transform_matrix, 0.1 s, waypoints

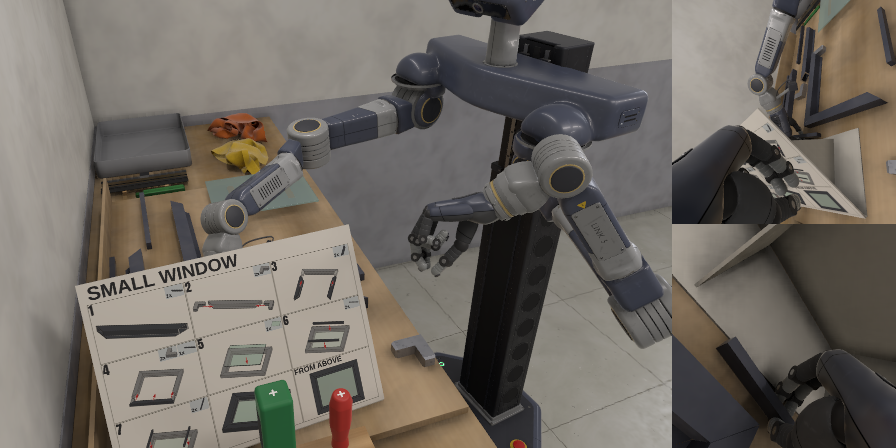R 698 77 37, 34 -5 -94, 9 100 -3, 7, tips 16 37 123, 24 60 125, 6 57 125, -10 42 56, -22 41 51. L 399 299 259, 42 7 -90, -46 87 -15, 5, tips 15 -37 125, 24 -57 125, 6 -57 125, -10 -41 66, -21 -39 59. Base. Camera 844 847 749, -39 -76 -51, -89 46 -1
right matrix: -0.935 0.086 0.343 0.698 0.072 0.996 -0.053 0.077 -0.346 -0.025 -0.938 0.037; gripper: 0.007; thumb: 0.016 0.037 0.123; index: 0.024 0.060 0.125; middle: 0.006 0.057 0.125; ring: -0.010 0.042 0.056; little: -0.022 0.041 0.051
left matrix: -0.779 -0.464 0.422 0.399 -0.481 0.874 0.072 0.299 -0.403 -0.147 -0.904 0.259; gripper: 0.005; thumb: 0.015 -0.037 0.125; index: 0.024 -0.057 0.125; middle: 0.006 -0.057 0.125; ring: -0.010 -0.041 0.066; little: -0.021 -0.039 0.059
base: 0.000 0.000 0.000

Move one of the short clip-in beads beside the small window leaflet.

right matrix: -0.937 0.020 0.348 0.698 0.001 0.999 -0.055 0.074 -0.348 -0.051 -0.936 0.035; gripper: 0.000; thumb: 0.016 0.051 0.118; index: 0.023 0.053 0.122; middle: 0.005 0.048 0.120; ring: -0.009 0.041 0.057; little: -0.021 0.040 0.052
left matrix: -0.779 -0.464 0.423 0.399 -0.481 0.874 0.073 0.298 -0.403 -0.146 -0.903 0.259; thumb: 0.015 -0.036 0.125; index: 0.024 -0.056 0.125; middle: 0.006 -0.056 0.124; little: -0.021 -0.040 0.059
